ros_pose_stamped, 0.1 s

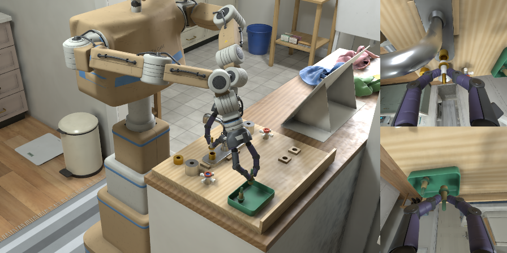R 643 -137 103, 52 -11 -85, 19 98 -1, 8, tips 0 -12 145, 0 13 146. L 447 -78 108, -6 -40 -91, 99 -14 0, 8, tips 0 13 145, 0 -11 146. Base. Camera 1218 -1111 960, -55 65 -52, 76 65 0
right_pose: {position: {x: 0.6435, y: -0.1372, z: 0.1034}, orientation: {x: 0.091, y: 0.957, z: -0.029, w: 0.276}}
right_gripper: {position: 0.0082}
right_thumb: {thumb_x: 0.0000, thumb_y: -0.0119, thumb_z: 0.1455}
right_index: {index_x: 0.0000, index_y: 0.0129, index_z: 0.1463}
left_pose: {position: {x: 0.4467, y: -0.0783, z: 0.1084}, orientation: {x: 0.739, y: 0.640, z: -0.157, w: 0.137}}
left_gripper: {position: 0.0081}
left_thumb: {thumb_x: 0.0000, thumb_y: 0.0133, thumb_z: 0.1453}
left_index: {index_x: 0.0000, index_y: -0.0114, index_z: 0.1462}
base: {forward: 0.0000, left: 0.0000, turn_left: 0.000}

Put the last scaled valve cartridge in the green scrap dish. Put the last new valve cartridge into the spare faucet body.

right_pose: {position: {x: 0.6422, y: -0.1375, z: 0.0942}, orientation: {x: 0.093, y: 0.956, z: -0.028, w: 0.276}}
right_gripper: {position: 0.0000}
right_thumb: {thumb_x: 0.0000, thumb_y: 0.0004, thumb_z: 0.1400}
right_index: {index_x: 0.0000, index_y: -0.0060, index_z: 0.1380}
left_pose: {position: {x: 0.4470, y: -0.0761, z: 0.1031}, orientation: {x: 0.739, y: 0.640, z: -0.157, w: 0.137}}
left_gripper: {position: 0.0000}
left_thumb: {thumb_x: 0.0000, thumb_y: 0.0009, thumb_z: 0.1397}
left_index: {index_x: 0.0000, index_y: 0.0062, index_z: 0.1377}
